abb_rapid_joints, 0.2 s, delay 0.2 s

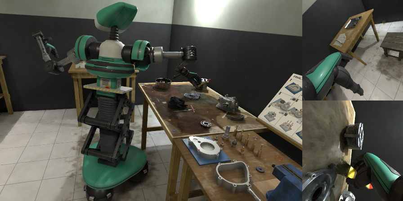R joints -41 102 24 105 29 -73 53, 462 -583 87, -26 -69 -67, 94 -35 0, 37, tips 15 20 124, 21 71 125, 4 72 125, -12 65 122, -28 67 109. L joints -9 52 82 90 69 -108 -40, 242 677 227, 0 0 -100, -100 0 0, 96, tips 15 12 123, 21 -106 124, 4 -106 125, -13 -107 122, -28 -104 102. Torso joints 199. Base. Camera -1135 -585 581, 89 22 -39, 27 -96 6
T_ROB_R: MoveAbsJ [-40.7,102.2,23.6,105.2,28.6,-73.2,53.0], vmax, fine, tool0;
T_ROB_R: g_MoveTo 36.7;
T_ROB_R: Set_thumb [15.0,19.7,124.5];
T_ROB_R: Set_index [20.7,71.1,125.0];
T_ROB_R: Set_middle [4.3,71.7,125.2];
T_ROB_R: Set_ring [-12.3,65.5,121.9];
T_ROB_R: Set_little [-27.7,67.5,109.3];
T_ROB_L: MoveAbsJ [-8.7,51.9,81.6,90.0,68.9,-108.2,-39.9], vmax, fine, tool0;
T_ROB_L: g_MoveTo 96.0;
T_ROB_L: Set_thumb [15.0,12.0,123.1];
T_ROB_L: Set_index [21.1,-105.7,124.2];
T_ROB_L: Set_middle [4.0,-106.2,125.3];
T_ROB_L: Set_ring [-12.6,-106.9,121.5];
T_ROB_L: Set_little [-28.1,-104.4,102.2];
Set_torso [199.4];
Set_base [0.0,0.0,0.0];

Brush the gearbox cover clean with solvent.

T_ROB_R: MoveAbsJ [-45.6,101.9,22.7,101.0,25.4,-67.8,56.7], vmax, fine, tool0;
T_ROB_R: g_MoveTo 22.2;
T_ROB_R: Set_thumb [16.6,58.7,110.5];
T_ROB_R: Set_index [20.3,48.3,117.3];
T_ROB_R: Set_middle [4.1,57.5,119.9];
T_ROB_R: Set_ring [-11.8,62.7,121.0];
T_ROB_R: Set_little [-27.6,67.4,109.3];
T_ROB_L: MoveAbsJ [-8.7,52.0,81.9,90.1,69.0,-108.5,-39.8], vmax, fine, tool0;
Set_torso [198.1];
Set_base [0.2,0.0,0.0];
